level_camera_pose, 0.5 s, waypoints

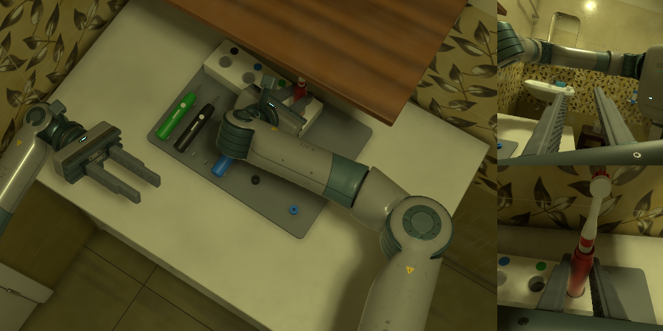R 106 1171 584, 48 63 61, 79 -1 -61, 26. L -188 1063 347, 80 -21 -57, -60 -36 -71, 40. Base. Camera 2109, 0 94 34, 100 0 0
R526793396548563561579499439026 L453766337580479443440464429040 B500500500

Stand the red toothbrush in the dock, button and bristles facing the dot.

R526797396548563561579500439040
